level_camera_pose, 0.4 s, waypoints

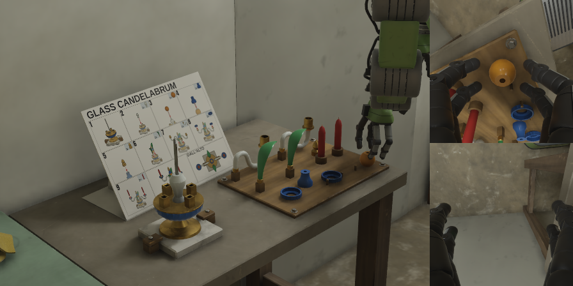R 603 718 2071, 0 100 0, -77 0 -64, 126, tips 18 -74 147, 18 74 147, -18 74 147, -18 -74 147. L 420 852 1866, -13 99 -3, 25 0 -97, 55, tips 18 36 147, 18 -35 146, -18 -36 147, -18 35 147. Base. Camera 1692, -1 40 92, 100 3 0
R651679768500600500423500436126t500500500i500500500m500500500r500500500 L605713717487599497525500403055t500500500i500500500m500500500r500500500 B500500500

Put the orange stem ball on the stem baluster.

L607719716486599498513500401055m500499500
